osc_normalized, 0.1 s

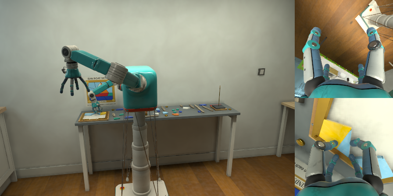R 392 -552 30, -25 -17 -95, 96 -20 -21, 43, tips 0 -28 123, 29 0 123, 0 28 123, -29 0 123. L 389 428 485, 0 0 -100, 0 -100 0, 126, tips 0 73 123, 73 0 123, 0 -73 123, -73 0 123. Base. Camera 125 1601 738, -12 -96 -26, -99 13 -2

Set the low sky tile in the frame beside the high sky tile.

[-0.043, -0.011, 0.062, 0.012, -0.021, -0.014, 0.07, 0.000, 0.000, 0.000, 0.000, 0.000, 0.000, 0.000, 0.000, 0.000, 0.000, 0.000, 0.000, 0.000, 0.000, 0.000, 0.000, 0.000, 0.000, -1.00, 0.000, 0.000, 0.000, 0.000, 0.000, 0.000, 0.000, 0.000, 0.000, 0.000, 0.000, 0.000, 0.000, 0.000, 0.000]
